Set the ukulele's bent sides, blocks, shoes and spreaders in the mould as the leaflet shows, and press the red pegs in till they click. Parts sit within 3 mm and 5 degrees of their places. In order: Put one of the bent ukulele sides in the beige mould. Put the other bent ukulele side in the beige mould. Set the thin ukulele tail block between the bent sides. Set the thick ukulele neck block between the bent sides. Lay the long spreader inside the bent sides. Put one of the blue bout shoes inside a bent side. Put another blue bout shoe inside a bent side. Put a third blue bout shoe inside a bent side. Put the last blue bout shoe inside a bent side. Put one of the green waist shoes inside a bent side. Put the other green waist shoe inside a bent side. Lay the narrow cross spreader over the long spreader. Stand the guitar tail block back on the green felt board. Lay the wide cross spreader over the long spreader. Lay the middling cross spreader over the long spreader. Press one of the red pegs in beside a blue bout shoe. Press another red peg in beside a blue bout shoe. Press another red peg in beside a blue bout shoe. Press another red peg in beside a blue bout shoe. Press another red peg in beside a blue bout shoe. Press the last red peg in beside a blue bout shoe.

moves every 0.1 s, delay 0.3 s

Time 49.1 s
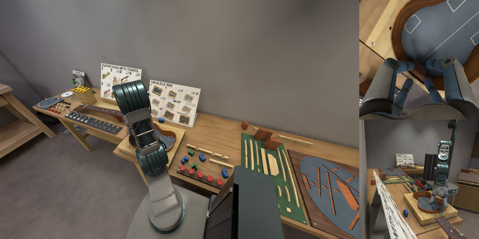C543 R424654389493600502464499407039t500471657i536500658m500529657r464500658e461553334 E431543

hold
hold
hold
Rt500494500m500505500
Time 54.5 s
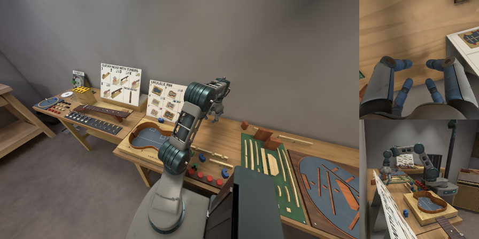C543 R558646413498599512483488598054t500464657i536500658m500536657r464500658e519562349 E431543

B488500500
B474500499
B462500498
B452500497
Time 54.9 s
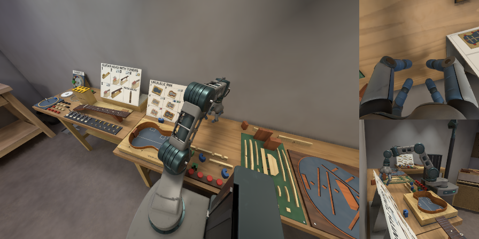C543 R558646413498599512483488598054t500464657i536500658m500536657r464500658e519562349 E431543

B444500498
R500500500 B439500498
B438500498
B440500498
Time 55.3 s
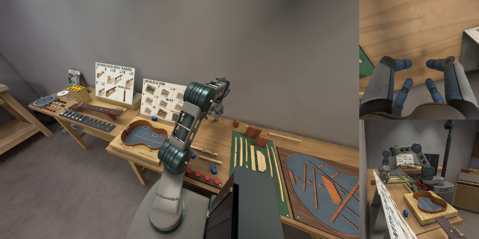C543 R558646413498599512483488598054t500464657i536500658m500536657r464500658e516562350 E431543

B445500499
B453500499
B463500499
B476500499
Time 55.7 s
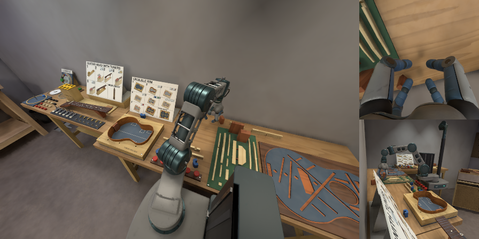C543 R558646413498599512483488598054t500464657i536500658m500536657r464500658e515562350 E431543

B489500500
hold
hold
hold
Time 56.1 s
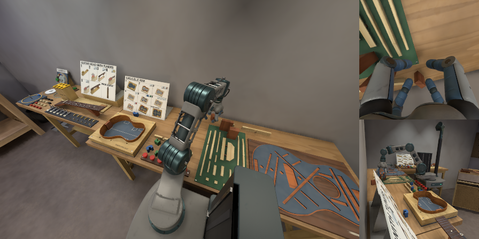C543 R557646413498599512483488598054t500464657i536500658m500536657r464500658e517562350 E431543

hold
R501492503 B500500500
R503486508
R509489518
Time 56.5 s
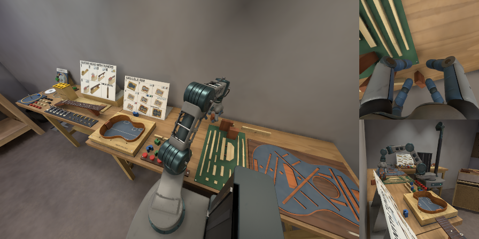C543 R558646413498599512483488598054t500464657i536500658m500536657r464500658e518562349 E431543

R514496528
R516502534
R515504533
R512508525
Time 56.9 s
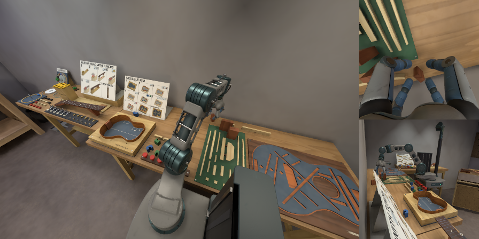C543 R560642419498599512483488598054t500464657i536500658m500536657r464500658e521564351 E431543

R508510516
R504507508
hold
hold
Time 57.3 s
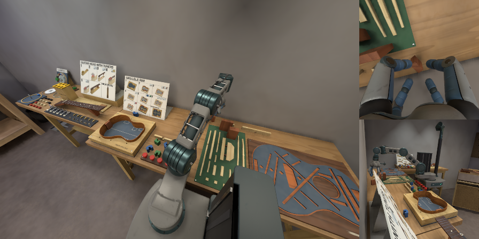C543 R566644430498599511483489598054t500464657i536500658m500536657r464500658e530576361 E431543

hold
R500500500
R500501500
R502508501500501500500
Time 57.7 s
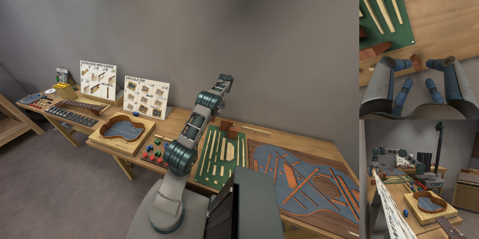C543 R566645432498599512483488598054t500464657i536500658m500536657r464500658e532579362 E431543

R504516502500503500500
R504522502500504500500
R502523501500505500500
R500520501500504499500
R500515500500503499500
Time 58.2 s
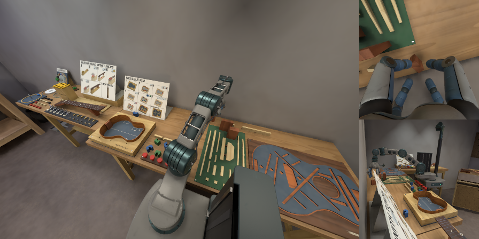C543 R567649432498599512485488598054t500464657i536500658m500536657r464500658e532580363 E431543

R500508500
hold
hold
hold
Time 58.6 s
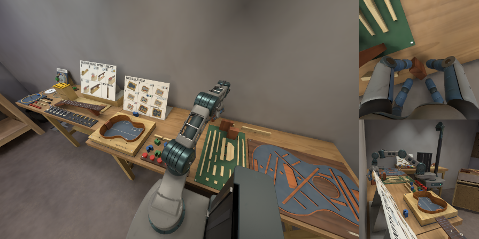C543 R568657432499599512490488599054t500464657i536500658m500536657r464500658e531582364 E431543

hold
Rt500508500m500492500
hold
hold
hold
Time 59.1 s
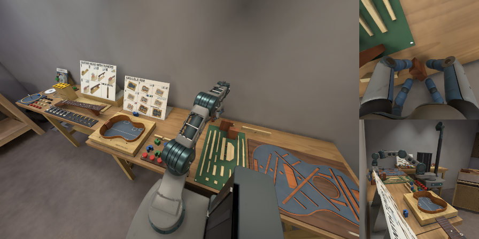C543 R568658433499599512491488599054t500464657i536500658m500536657r464500658e530582365 E431543

Rt500504500m500495500
Rt500505500m500492499
Rt500506499m500490499
Rt500507498m500489497
Rt500507497m500488496
Rt500508496m500489495
hold
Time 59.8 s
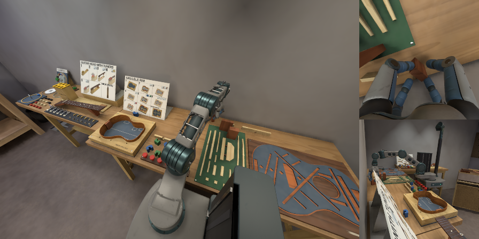C543 R568658433499599512491488599040t500471659i536500658m500530659r464500658e530582365 E431543

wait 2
R499488499
R497476496
R491470489
R484471482
